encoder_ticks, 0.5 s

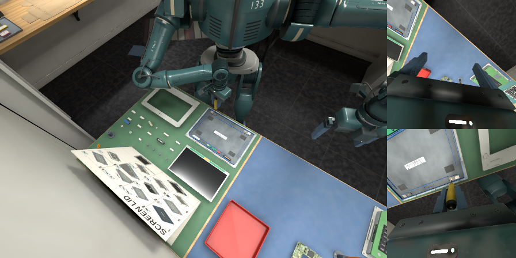R joints 55 19 -89 127 -124 101 135, 239 -21 103, 1 0 -100, -52 -86 0, 19. L joints 126 66 -124 102 -77 87 -149, 436 368 292, 0 0 -100, 0 100 0, 110. Torso joints 463. Base. Camera 755 20 802, -45 -15 -88, -23 97 -4
2674,2267,1036,3497,642,3198,3589,19,3482,2802,640,3207,1177,3040,354,110,463,0,0,2048

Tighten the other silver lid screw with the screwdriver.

2816,2260,917,3496,716,3074,2892,0,3481,2802,639,3207,1176,3039,354,110,464,0,0,2048
